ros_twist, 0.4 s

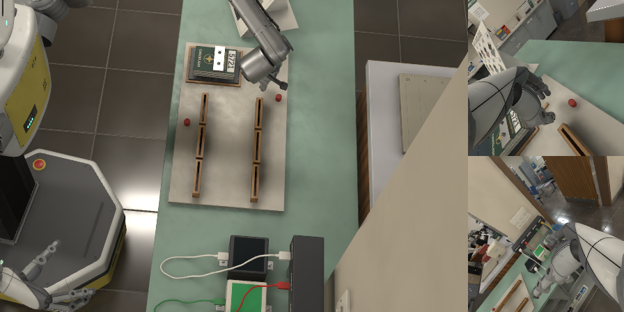R 388 -430 373, 53 76 -37, 72 -64 -26, 104, tips 9 -10 133, 25 112 135, 7 113 135, -11 113 131. L 683 333 76, -1 0 -100, -20 -98 0, 38, tips 14 -23 134, 25 -78 136, 7 -78 136, -11 -44 71. Base. Camera 719 -833 1799, -4 46 -89, 97 22 7

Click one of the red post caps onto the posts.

right_twist: {linear: {x: 0.000, y: 0.000, z: 0.000}, angular: {x: 0.00, y: 0.00, z: 0.00}}
right_gripper: {position: 0.104}
right_thumb: {thumb_x: 0.000, thumb_y: 0.000, thumb_z: 0.000}
right_index: {index_x: 0.000, index_y: 0.000, index_z: 0.000}
right_middle: {middle_x: 0.000, middle_y: 0.000, middle_z: 0.000}
right_ring: {ring_x: 0.000, ring_y: 0.000, ring_z: 0.000}
left_twist: {linear: {x: 0.087, y: -0.026, z: -0.024}, angular: {x: -0.01, y: 0.01, z: 0.67}}
left_gripper: {position: 0.039}
left_thumb: {thumb_x: 0.000, thumb_y: 0.000, thumb_z: 0.000}
left_index: {index_x: 0.000, index_y: 0.000, index_z: 0.000}
left_middle: {middle_x: 0.000, middle_y: 0.000, middle_z: 0.000}
left_ring: {ring_x: 0.000, ring_y: 0.000, ring_z: 0.000}
cmd_vel: {linear: {x: 0.000, y: 0.000}, angular: {z: 0.000}}
